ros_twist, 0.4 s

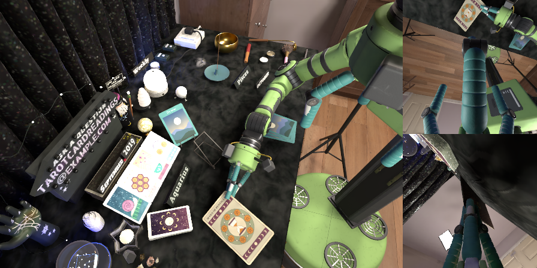R 561 -104 56, 72 60 -36, -35 -14 -93, 4. L 477 18 456, 0 0 -100, 0 -100 0, 102. Camera 733 127 715, -23 -56 -80, -91 40 -2

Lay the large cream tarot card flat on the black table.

right_twist: {linear: {x: 0.002, y: -0.001, z: -0.044}, angular: {x: 0.00, y: 0.00, z: 0.00}}
right_gripper: {position: 0.000}
left_twist: {linear: {x: 0.000, y: 0.000, z: 0.000}, angular: {x: 0.00, y: 0.00, z: 0.00}}
left_gripper: {position: 0.102}
